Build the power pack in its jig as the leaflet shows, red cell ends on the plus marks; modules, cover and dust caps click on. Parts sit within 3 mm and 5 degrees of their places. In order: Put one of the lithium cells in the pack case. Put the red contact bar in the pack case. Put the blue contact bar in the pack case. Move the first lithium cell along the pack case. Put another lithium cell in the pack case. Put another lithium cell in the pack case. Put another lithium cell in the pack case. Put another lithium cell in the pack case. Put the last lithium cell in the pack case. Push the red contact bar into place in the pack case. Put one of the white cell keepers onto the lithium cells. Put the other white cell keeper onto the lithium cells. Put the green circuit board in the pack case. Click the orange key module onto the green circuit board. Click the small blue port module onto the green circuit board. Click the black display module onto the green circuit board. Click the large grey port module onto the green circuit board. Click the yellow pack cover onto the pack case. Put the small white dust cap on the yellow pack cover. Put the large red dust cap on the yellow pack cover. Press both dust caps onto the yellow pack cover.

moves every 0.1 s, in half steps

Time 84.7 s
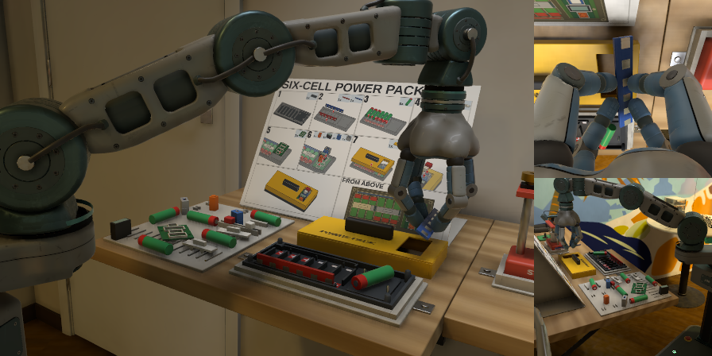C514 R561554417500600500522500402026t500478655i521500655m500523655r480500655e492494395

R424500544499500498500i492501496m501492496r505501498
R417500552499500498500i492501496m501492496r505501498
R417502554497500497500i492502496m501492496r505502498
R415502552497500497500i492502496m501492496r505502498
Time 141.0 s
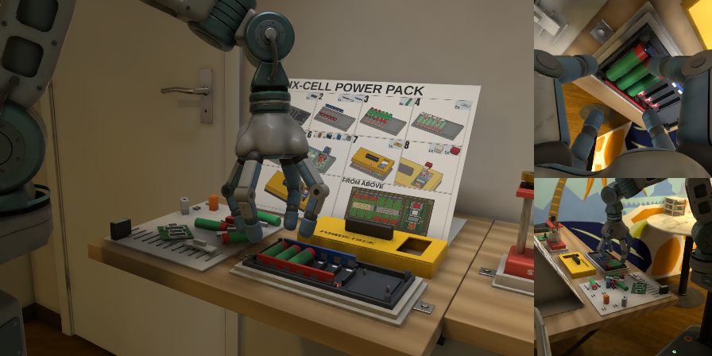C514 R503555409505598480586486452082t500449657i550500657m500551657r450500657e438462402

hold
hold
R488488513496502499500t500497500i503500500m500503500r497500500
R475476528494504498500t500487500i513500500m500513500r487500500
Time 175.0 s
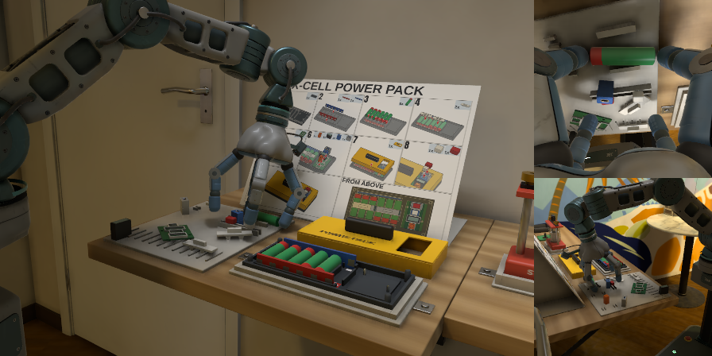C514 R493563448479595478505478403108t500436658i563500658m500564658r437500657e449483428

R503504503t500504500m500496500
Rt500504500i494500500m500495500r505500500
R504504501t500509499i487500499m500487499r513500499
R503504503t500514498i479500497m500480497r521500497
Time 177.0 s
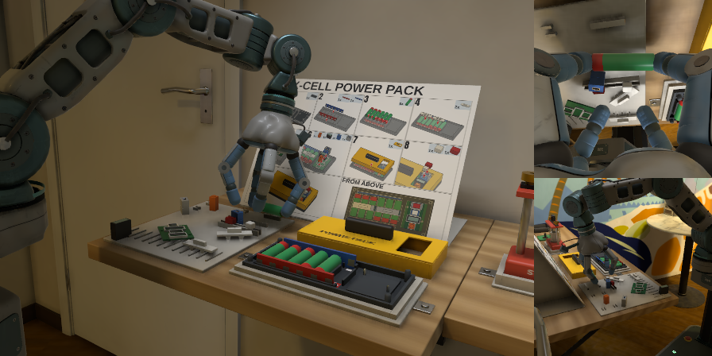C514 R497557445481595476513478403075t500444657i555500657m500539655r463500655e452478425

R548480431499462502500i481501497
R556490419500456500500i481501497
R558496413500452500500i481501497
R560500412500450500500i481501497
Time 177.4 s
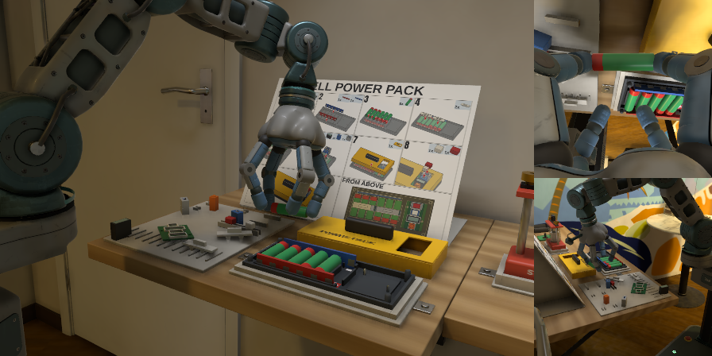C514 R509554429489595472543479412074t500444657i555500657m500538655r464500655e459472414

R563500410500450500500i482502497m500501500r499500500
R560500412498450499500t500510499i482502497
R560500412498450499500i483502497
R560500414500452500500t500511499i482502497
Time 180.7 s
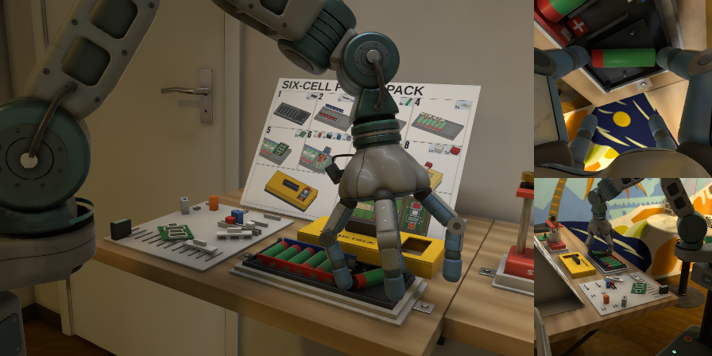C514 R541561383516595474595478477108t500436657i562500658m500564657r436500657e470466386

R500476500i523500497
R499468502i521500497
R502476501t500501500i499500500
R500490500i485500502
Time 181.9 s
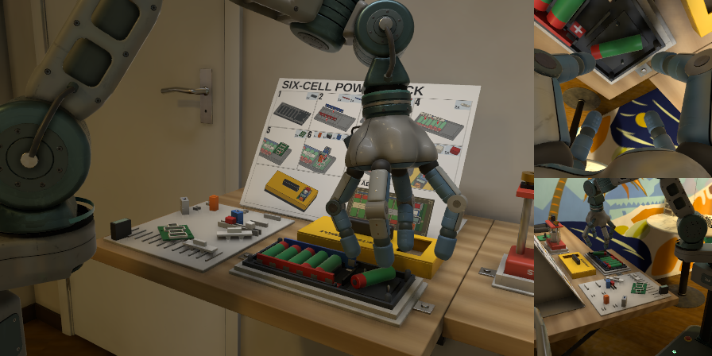C514 R541553385508596475588481456090t500446657i555500657m500554657r446500657e471467387

R497496511511560503500t500512500i488500500m500488500r512500500
R497500511512564502500t500512500i488500500m500488500r512500500
R497500511513564500500t500512500i488500500m500488500r512500500
R497500511513564498500t500512500i488500500m500488500r512500500
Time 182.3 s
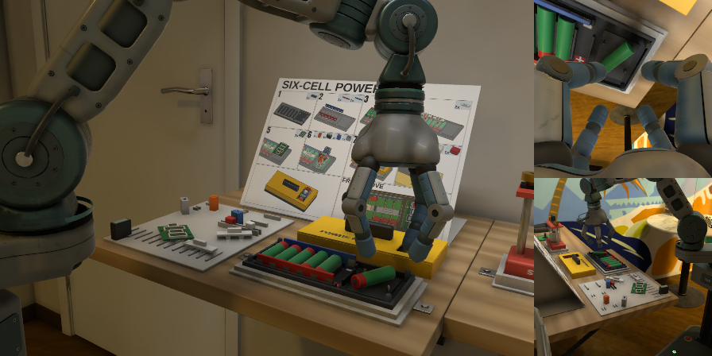C514 R540553388496599484554488417057t500463658i540500657m500539658r461500658e475470387

R497498511514564496500t500512500i488500500m500488500r512500500
R495500511512562493500t500505500i488500500m500489500r511500500
R495500511511562493500t500505500i495500500m500495500r505500500
R495502509511558493500t500501500i498500500
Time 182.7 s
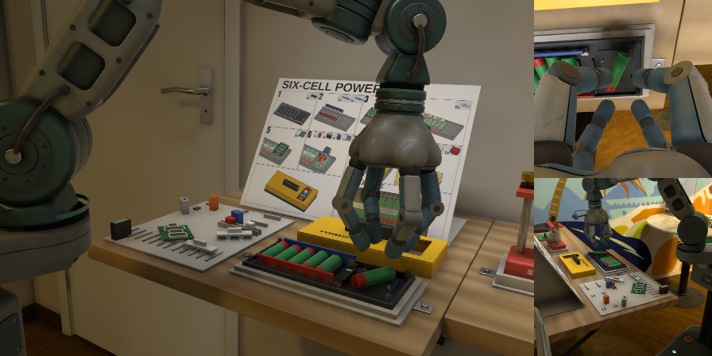C514 R539553390495600492516493402038t500471658i528500658m500528658r472500658e473469386

R498504508511552493500t500501500
R496510507508544494500i499500500
R496516507506536495500
R498524506504526495500
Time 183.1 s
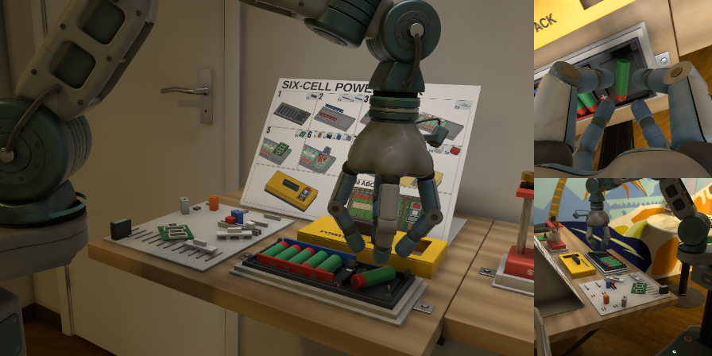C514 R538555392499600499480499402037t500472658i528500657m500528658r472500658e471469385

R499526504501516496500
R499516502
hold
hold
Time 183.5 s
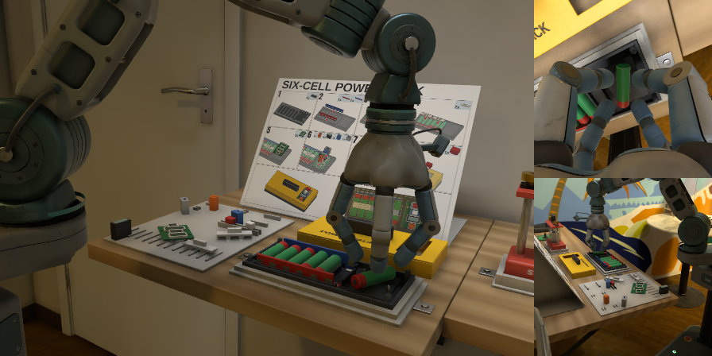C514 R538558393500600500476500403037t500472658i528500657m500528658r472500658e471469386

R498516499
R498534499
R500536500
R501526498
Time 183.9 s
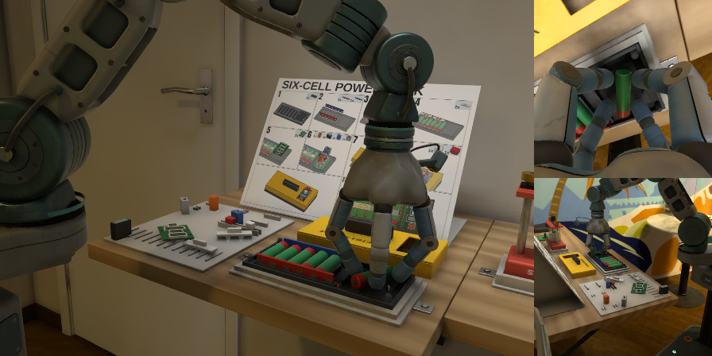C514 R538564392500600500476500403037t500472658i528500657m500528658r472500658e472470386

R500514500
R500504500
hold
Rt500505500i495500500m500495500r505500500
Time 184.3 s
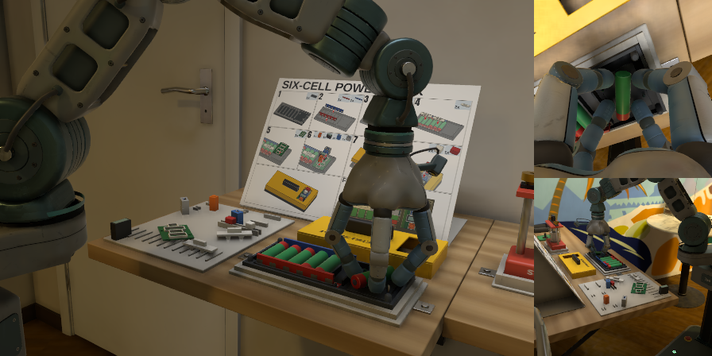C514 R538565392500600500476500403036t500472657i527500657m500528658r472500658e472471386

hold
Rt500505500i495500500m500495500r505500500
Rt500501500i499500500m500499500r501500500
Rt500504498i494500497m500494497r506500497
Rt500507497i489500495m500489495r511500495
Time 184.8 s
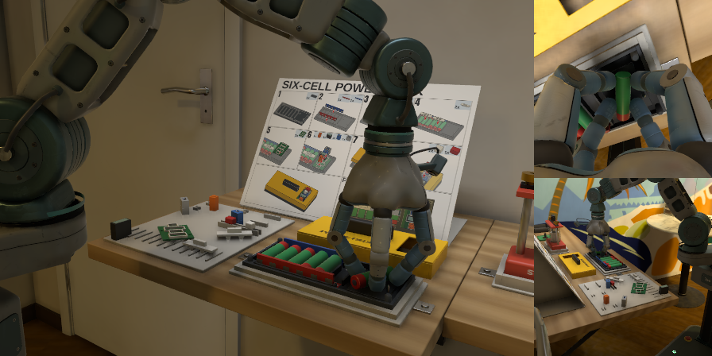C514 R538565392500600500476500403029t500476658i524500658m500524658r476500658e472471386

Rt500509495i485500493m500486493r514500493
Rt500508496i487500494m500487494r513500494
R498502499500500500500
Rr512500495
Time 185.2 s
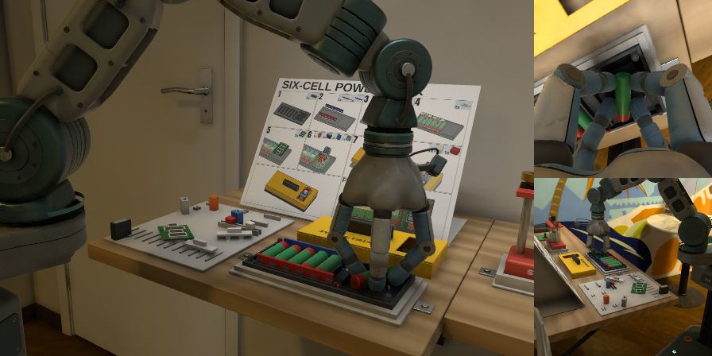C514 R538565392500600500476500403026t500478656i523500657m500523657r477500657e472471386

hold
R500500500
R498488501503496503500
R493474504505488504500
R485472508510478507500
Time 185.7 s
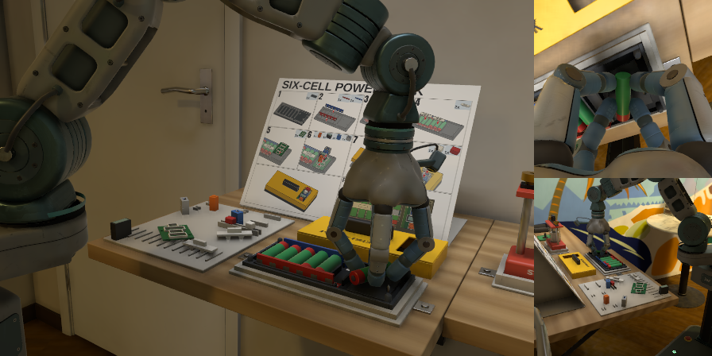C514 R538564393499600501478501402026t500478656i523500657m500523657r477500657e472470385

R477480514514468510500
R477490514517462513500
R476496516516462515500
R479502514514466515500
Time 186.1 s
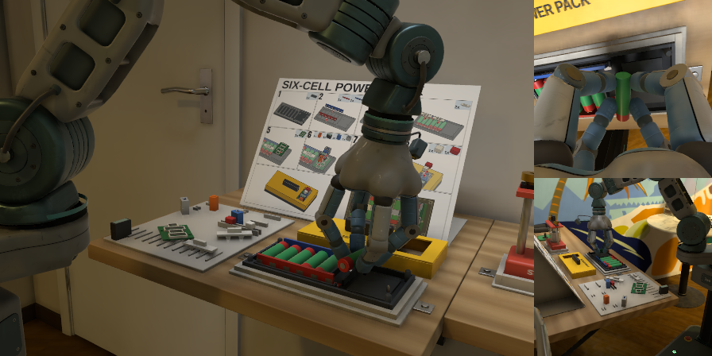C514 R532560396488599510504511401026t500478656i523500657m500523657r477500657e473470381

R481504513510472514500
R484508510509480511500
R489512507506486508500
R495510503503492505500
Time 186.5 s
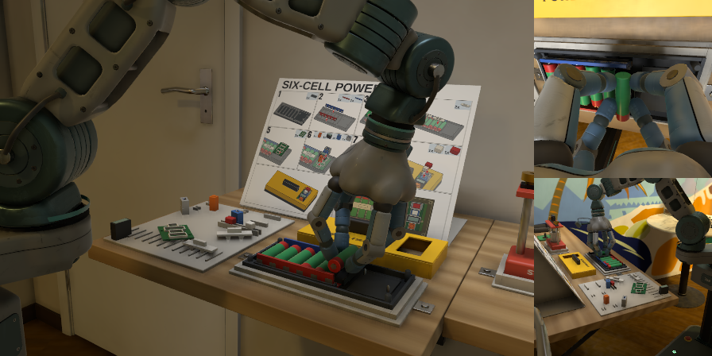C514 R529561398480597513518517403026t500478656i523500657m500523657r477500657e477472380

hold
R500500500502500501500
hold
hold
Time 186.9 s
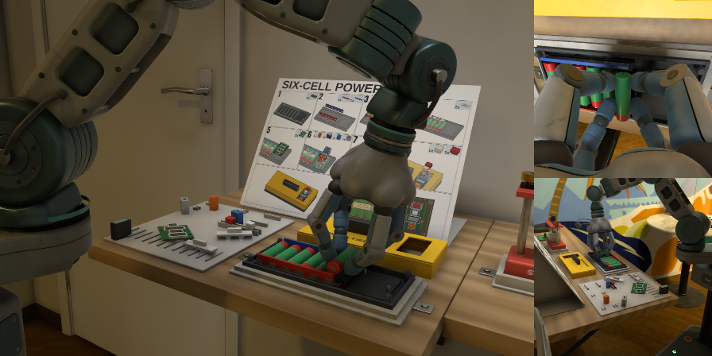C514 R529562399478597514520519404026t500478656i523500657m500523657r477500657e478473379

R500506500
R498512499t500506498i490500496m500491496r509500496
R500510500t500502500i497500499m500497499r503500499
Rt500499500i501500500m500501500r499500500
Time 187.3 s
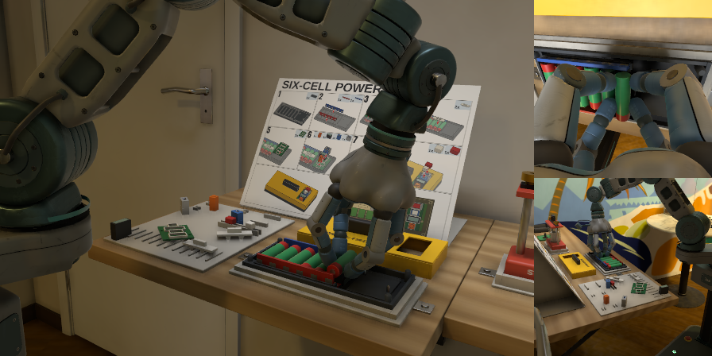C514 R529563398478597514520519404026t500477657i523500657m500522656r477500657e478473379

Rt500497500i503500500m500503500r497500500
Rm500503500
hold
hold
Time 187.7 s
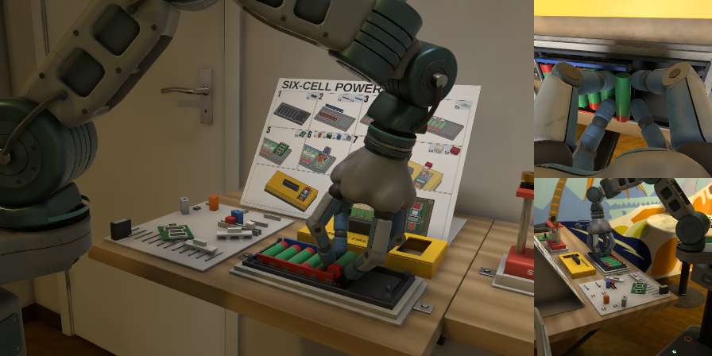C514 R529563398478597514520519404030t500475656i526500657m500525656r475500656e479473379

R500498500i501500500m500502501
R501496498t500498500r498500501
R502496499t500499500r499500500
Rr499500500
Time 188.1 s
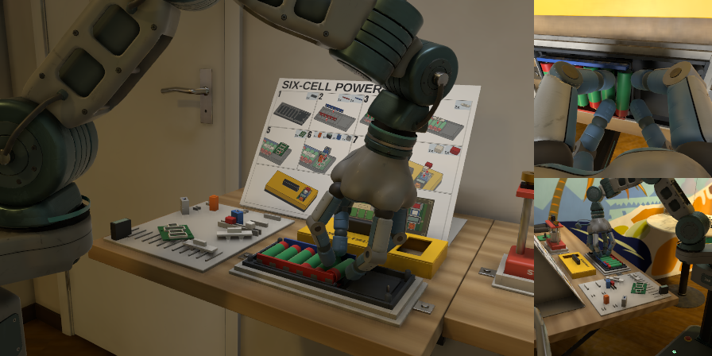C514 R529563398478597514520519404033t500474657i526500657m500526657r474500657e479473379

R500498500i501500500m500501500r499500500
Rt500499500
Rt500498501r499500501
Ri501500501m500501501
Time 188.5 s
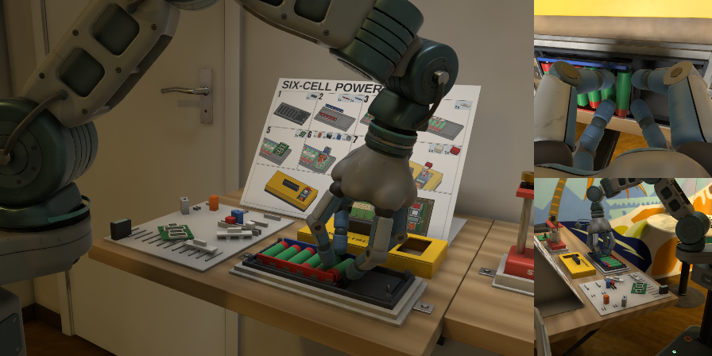C514 R529562398478597514520519404035t500472657i527500657m500527657r473500657e479473379

R498496501497500495500
R496490501493500489500i501500500m500501500r499500500
R492488500489500482500t500512500i489500500m500489500r511500500
R490492497484500476500t500507498i489500496m500489496r511500496
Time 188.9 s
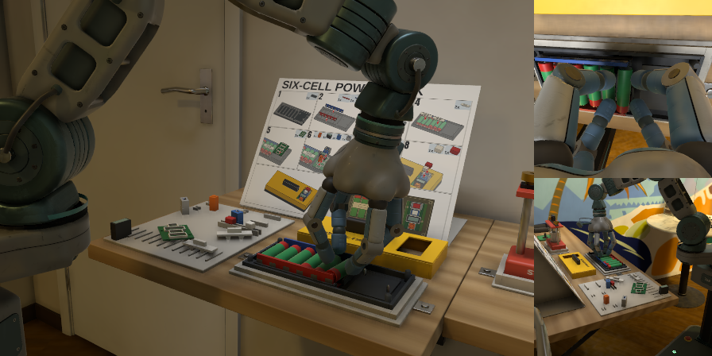C514 R528561398487599509521512403026t500478658i523500658m500523658r477500658e473469382

R489494497482500476500t500503500i496500500m500496500r504500500e442466526
R490496499486500479500t500504500i496500500m500496500r504500500e452474521
R495498496490500486500t500503501i499500502m500499502r502500502
Rt500503500i498500500m500498500r502500500
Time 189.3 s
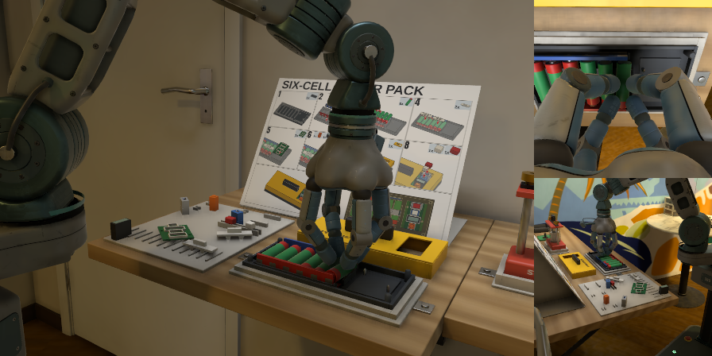C514 R527560397500600500522500402017t500482657i518500657m500518657r482500657e463464387

R500500500t500511494i483500491m500483491r517500491
Rt500501500i499500500m500499500r501500500
Rt500506498i491500496m500491496r509500496
Rt500499502i502500503m500502503r498500503
Rt500501500i499500500m500499500r501500500
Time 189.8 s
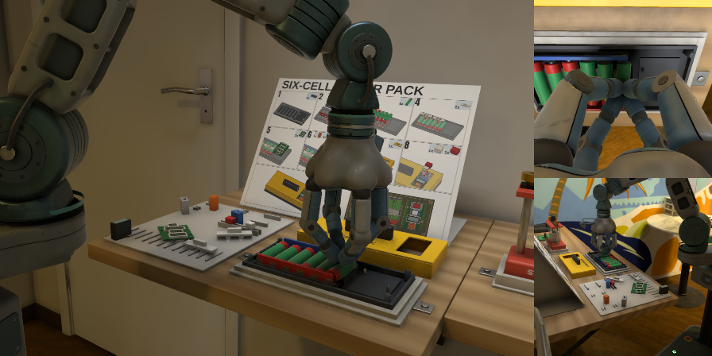C514 R527560397500600500522500402005t500487656i512500655m500512655r489500655e463464387

hold
Rt500503499i495500498m500495498r505500498
Rt500512493i482500489m500481489r519500489
Rt500520487i470500479m500470479r530500479
Rt500499502i502500502m500502502r497500502
Rt500497501i502500501m500501500r498500500
Rt500498501r499500500
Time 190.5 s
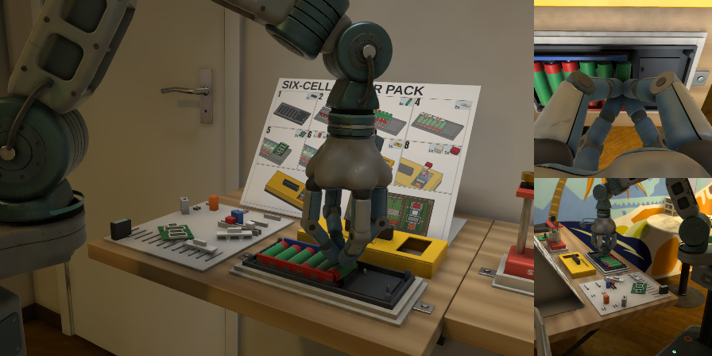C514 R527560397500600500522500402006t500487656i512500656m500513656r488500656e463464387

Ri501500500m500500499r500500501
Rt500505498i493500497m500493497r507500497
Rt500512493i482500489m500481489r518500489
Rt500514492i479500487m500479487r521500486
Rt500506497i490500494m500489494r511500494
Rt500500501i499500500m500499500r501500500
Rt500499501i501500500m500501500r499500500
hold
Rm500498499r501500499
hold
hold
hold
Rr502500499
hold
Ri498500499m500497499r503500499
hold
hold
hold
Ri498500500
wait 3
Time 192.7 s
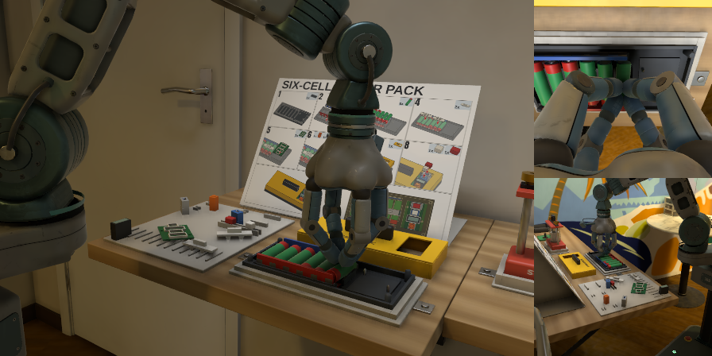C514 R527560397500600500522500402006t500487657i512500656m500512656r489500656e463464387

Ri498500499
R500504500
R500508500
R500510500
R500510500
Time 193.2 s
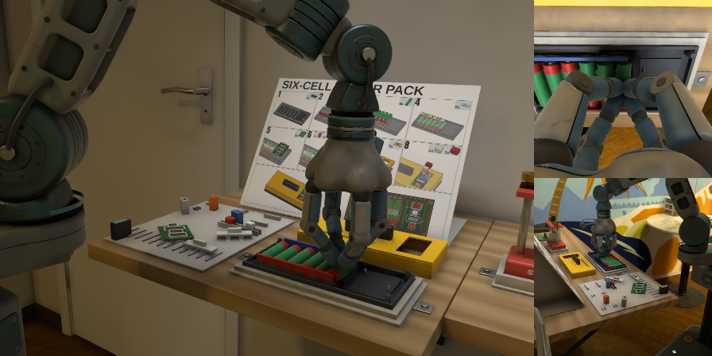C514 R527561397500600500522500402006t500487657i511500656m500512656r489500656e463464387

R501510502
R503512503
R503510503
R503504503
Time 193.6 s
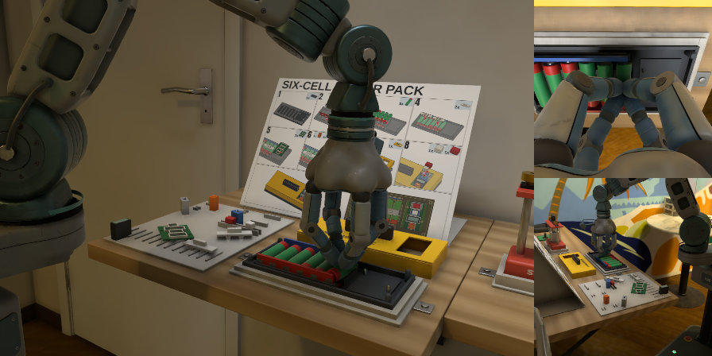C514 R527561397500600500522500402006t500487657i511500656m500512656r489500655e463465387

R501496502i499500499m500498499r501500500
R500486500t500499500i502500500m500501500r498500501
R500480500501500498500t500491501i510500501m500509501r490500501
R500482500t500490501i511500501m500511501r488500501
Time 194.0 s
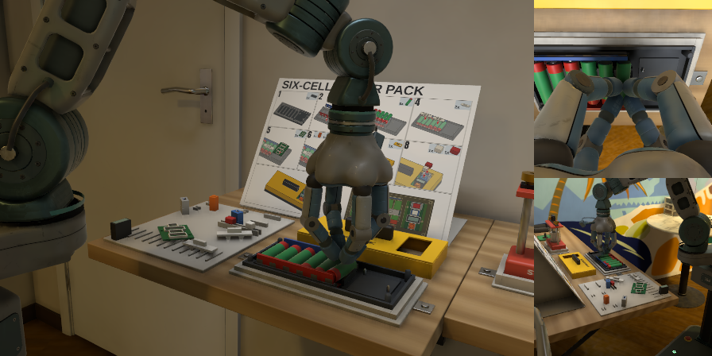C514 R527559397500600500522500402011t500484657i514500656m500515657r486500656e462464387

Ri509500501
R500496500r495500501
hold
hold
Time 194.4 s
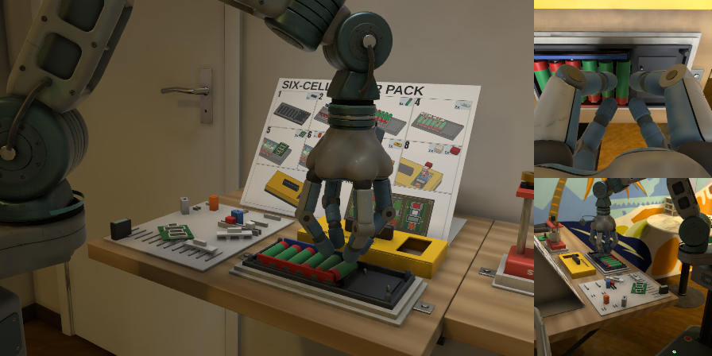C514 R527558397500600500522500402027t500477658i523500657m500524657r477500658e462464387

hold
R498500499500486500500
R497502497500468500500
R495502496500450500500
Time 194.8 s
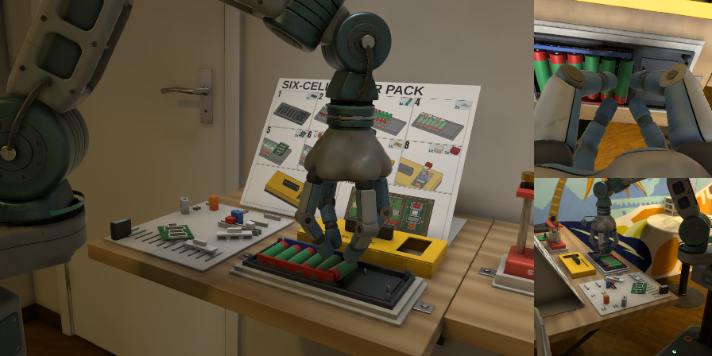C514 R527558397500600500537500407027t500477658i523500657m500524658r476500658e461464387

R495500494500436500500
R494500494500424500500
R492502493500416500500
R492500491500414500500
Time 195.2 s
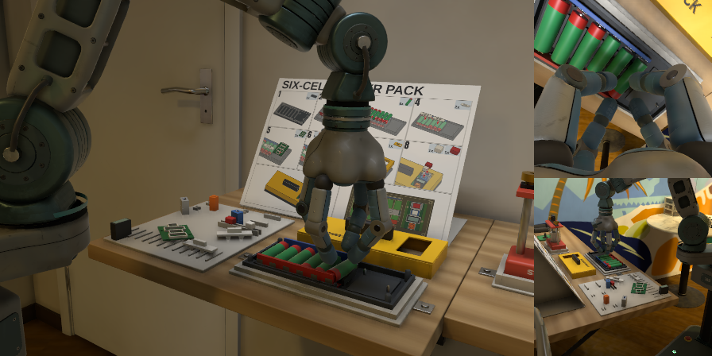C514 R525558396501600500581500442027t500477658i523500657m500524658r476500658e461462385

R492500493499414502500
R494500494499414502500
R494502494500414500500
R492502493500414500500
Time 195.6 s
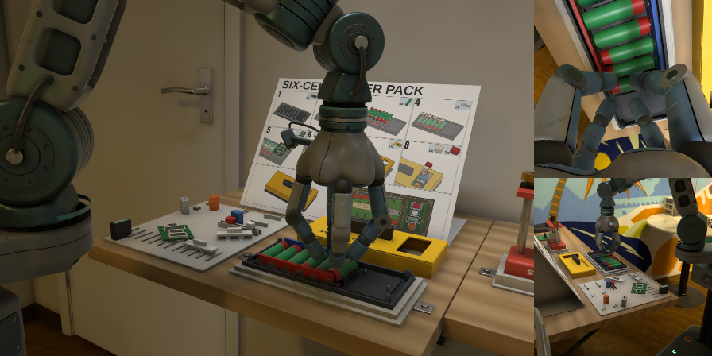C514 R524558395500600500600500494027t500477658i523500657m500524658r476500658e460461382

R492502493500414500500
R494500494500414500500
R492500491500414500500
R492500493500414500500
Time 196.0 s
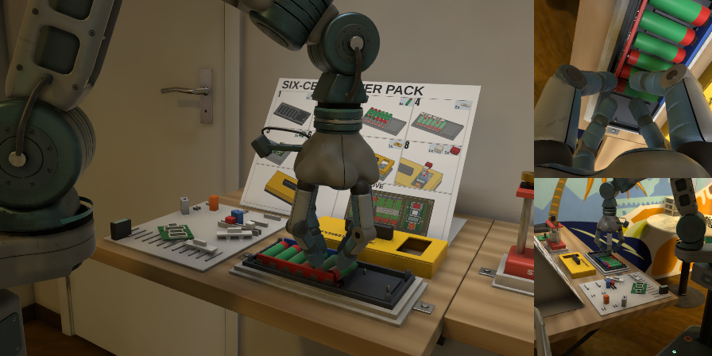C514 R522558393500600500584500554027t500477658i523500657m500524658r476500658e459460380

R492502493500414500500
R492502493500414500500
R492500493499414502500
R494500494500414500500
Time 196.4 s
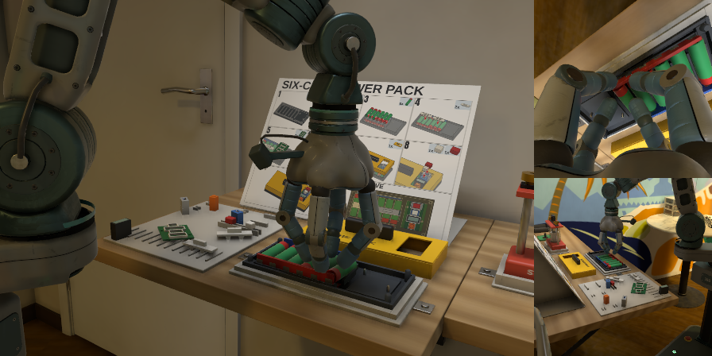C514 R520559391500600500528500596027t500477658i523500657m500524658r476500658e459460376

R494502494500414500500
R492502493500414500500
R492500493500414500500
R492500493500414500500
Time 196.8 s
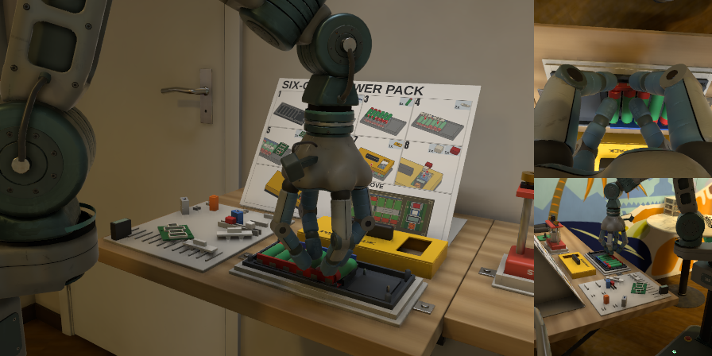C514 R519559390500600500465500594027t500477658i523500657m500524658r476500658e458459373

R492500493500414500500
R494500494500414500500
R492500493500414500500
R492502493500414500500
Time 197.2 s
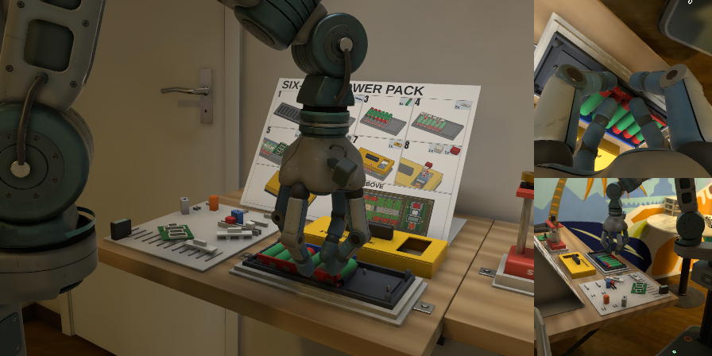C514 R517559389500600500416500555027t500477658i523500657m500524658r476500658e457459369

R492502493500416500500
R494500494500420500500
R494500494500426500500
R493500496500438500500
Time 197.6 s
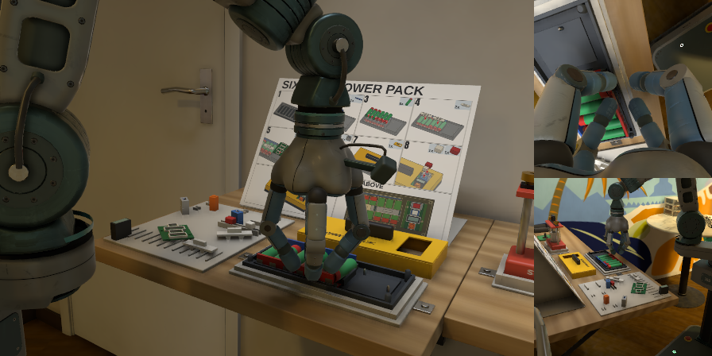C514 R516559388500600500400500507027t500477658i523500657m500524658r476500658e457458366

R495502496500450500500
R499508498500466500500
R500514500500480500500
R503510505500490500500
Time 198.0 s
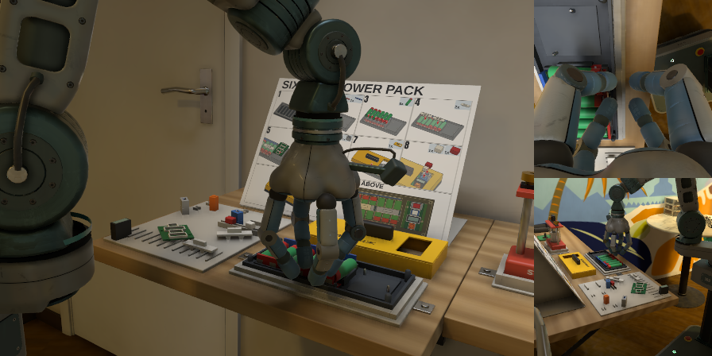C514 R515561387500600500402500479027t500477658i523500657m500524658r477500657e458458365

R504504507
R505500510
R505500510t500499500
R507502511t500498501
